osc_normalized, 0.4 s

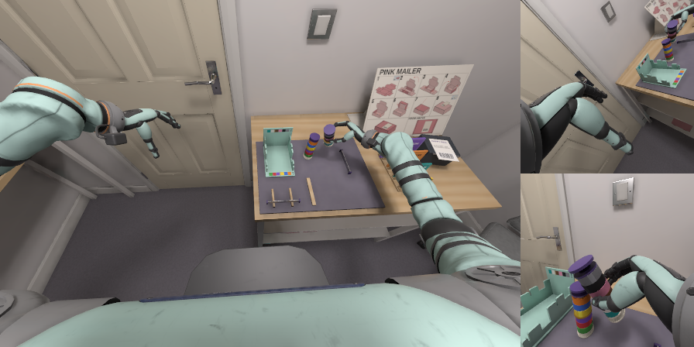R 558 -307 947, 18 78 -60, 96 -1 27, 29, tips 13 18 105, 20 60 106, 5 59 105. L 424 220 1098, 3 -19 -98, -93 36 -10, 81, tips 13 10 103, 18 -89 104, 3 -90 105. Base. Camera 93 -5 1433, 53 -3 -84, -6 -100 0

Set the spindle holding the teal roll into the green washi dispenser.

[0.012, 0.089, 0.135, -0.315, -0.199, 0.256, 0.63, 0.000, 0.000, 0.000, 0.000, 0.000, 0.000, 0.000, 0.000, 0.000, 0.000, 0.000, 0.000, 0.000, 0.000, 0.000, -1.00, 0.000, 0.000, 0.000, 0.000, 0.000, 0.000, 0.000, 0.000, 0.000, 0.000, 0.000, 0.000]
